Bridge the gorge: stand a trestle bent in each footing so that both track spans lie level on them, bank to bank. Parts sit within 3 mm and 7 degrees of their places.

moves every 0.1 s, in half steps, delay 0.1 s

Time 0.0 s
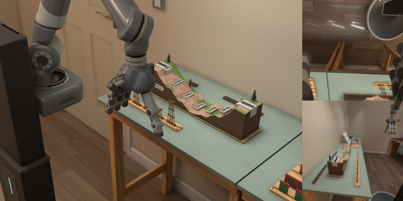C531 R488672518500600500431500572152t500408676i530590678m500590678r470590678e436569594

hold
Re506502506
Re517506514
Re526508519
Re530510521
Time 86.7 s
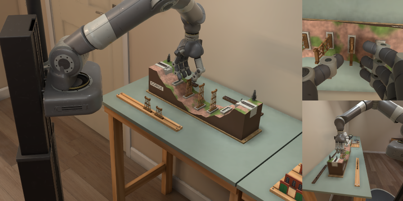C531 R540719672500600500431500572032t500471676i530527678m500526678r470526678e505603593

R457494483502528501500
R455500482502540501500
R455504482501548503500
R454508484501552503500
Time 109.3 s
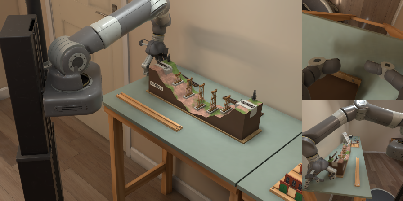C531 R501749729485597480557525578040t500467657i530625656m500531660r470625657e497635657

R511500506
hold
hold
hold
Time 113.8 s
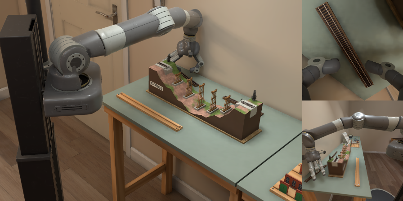C531 R541749736493600500400493501041t500467657i530625656m500531660r470625657e506650651

R500534500500498500500
R499536502
R502522501
R501510498
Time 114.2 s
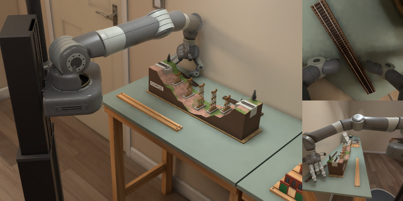C531 R541755736493600500400493500041t500467657i530625656m500531660r470625657e505654652

hold
hold
Rt500506500m500495500
hold
hold
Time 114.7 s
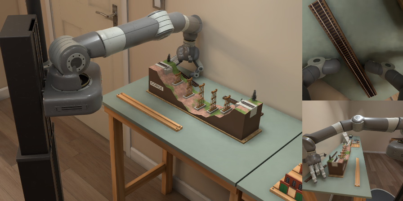C531 R541756736493600500400493500038t500469657i530625656m500529660r470625657e505655652

R500500500m500495500
Rt500502501
Rt500497500m500496500
Rt500497500m500496500
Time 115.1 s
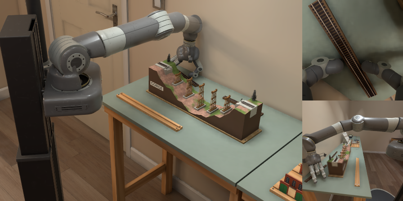C531 R541756736493600500400493500028t500472658i530625656m500524660r470625657e505655652

Rm500496501
Rm500496500
Rm500495500
Rm500495500
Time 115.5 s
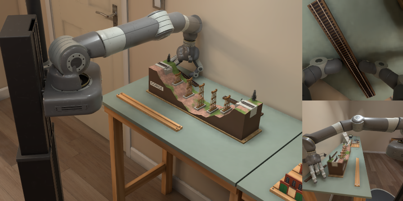C531 R541756736493600500400493500027t500470658i530625656m500520660r470625657e505655652

Rm500495500
Rm500495500
Rt500504499i500499501m500498498r500499501
Rt500507498i500494505m500496497r500494505
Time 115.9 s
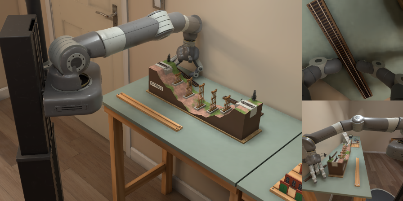C531 R541756736493600500400493500024t500469658i530625656m500516661r470625657e505655652

Rt500508498i500493506m500494496r500493506
Ri500493506r500492506
Rt500505499i500492506m500494498r500492506
Rt500505499i500492506m500494498r500492506
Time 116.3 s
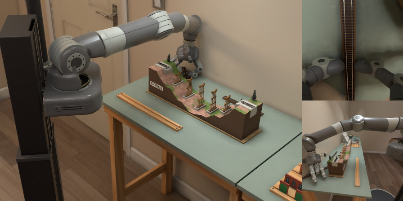C531 R541756736493600500400493500015t500474657i530618662m500513658r470617663e505655652

Ri500492506m500493498r500492505
Rt500505499i500492505m500492497r500492505
R498498499i500492505r500492505
R497492496t500506498i500492505r500492505
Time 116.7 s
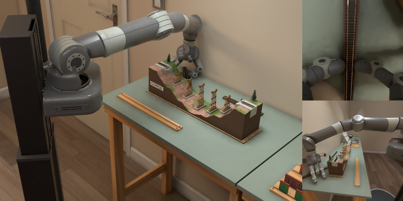C531 R541756736493600500400493500015t500475658i530608669m500513660r470608669e505654652

R497488496i500492505r500492505
R499486497i500493504r500491504
R498484499i500496502m500492496
R498476499
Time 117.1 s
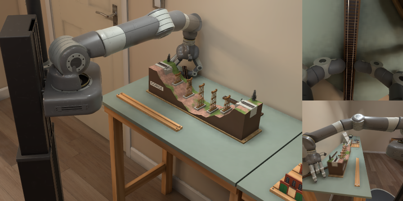C531 R541754736493600500400493500014t500475658i530600675m500513660r470598675e506652651

R500458500
R500434500i500498500r500499501e500464491
R498420499e501458487
R498416499
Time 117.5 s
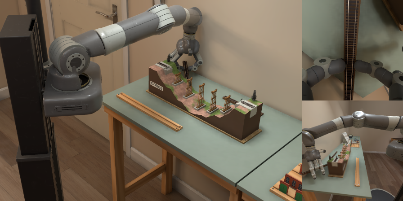C531 R541745736494600500400494500014t500475658i530598675m500513660r470595676e506646650

R501422498i500498501
R500432500
R500448496498502499500
R499460490500504500500
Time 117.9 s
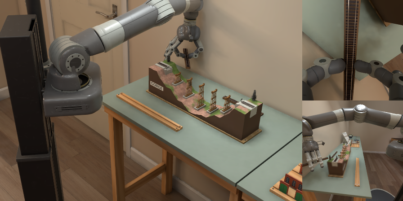C531 R541726736494600500400494500014t500475658i530595676m500513660r470594676e505635647

R497470480500512500500
R499476472500520500500
R500484468500528500500
R498486467500536500500e514476458
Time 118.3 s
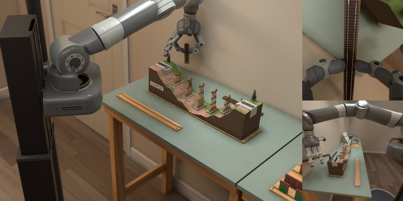C531 R541720731495600501401494512014t500475658i530595676m500513660r470594676e506628641

R496488466500542500500e512474457
R499488465502546501500
R497488464502548501500
R497488464500550500500
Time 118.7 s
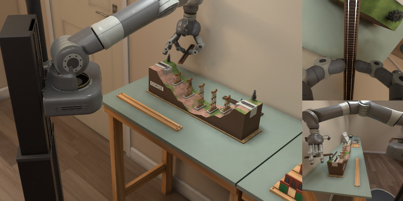C531 R540717723495600504410494544014t500475658i530595676m500513660r470594676e508621631

R497488464500550500500
R496488466500548500500
R497488464500548500500
R496488466500548500500e495474468
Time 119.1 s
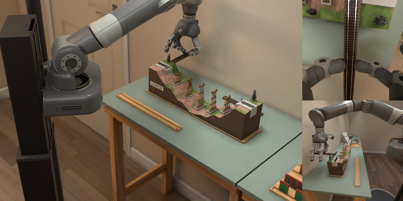C531 R539715716498600505430495571014t500475658i530595676m500513660r470594676e508615625

R498488467500548500500
R499488465500548500500
R497488464500550500500
R496488466498548499500
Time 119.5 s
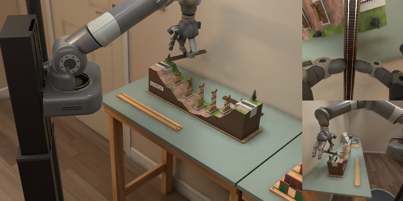C531 R539712709500600506461495592014t500475658i530595676m500513660r470594676e506609618

R498488467498548499500
R498490467499548502500
R497490464500548500500e487476477
R497488464498550499500
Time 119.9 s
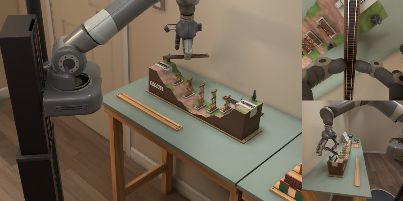C531 R538710700503600505503495600014t500475658i530595676m500513660r470594676e501601612

R498486467498550499500
R497488469500548500500
R496490466500548500500
R500488463498548499500
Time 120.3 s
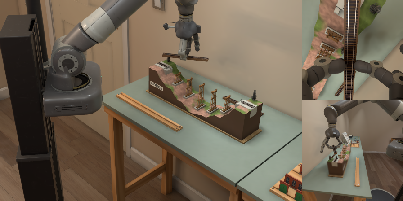C531 R538707693505600503540495591014t500475658i530595676m500513660r470594676e496594609

R498488467497542501500
R498488467499536502500
R496490466500528500500e486482481
R497492464498518499500e487484479
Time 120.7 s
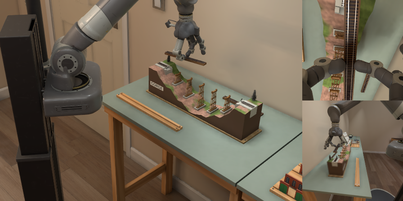C531 R537705686505600501564496576014t500475658i530595676m500513660r470594676e493590607

R497502469500510500500
R497518476
R500536484499502502500
R502552492
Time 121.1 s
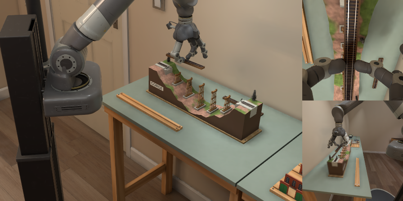C531 R537707679506600500572496570014t500475658i530595676m500513660r470594676e492589604

R500554500
R499542502
R498524499
hold
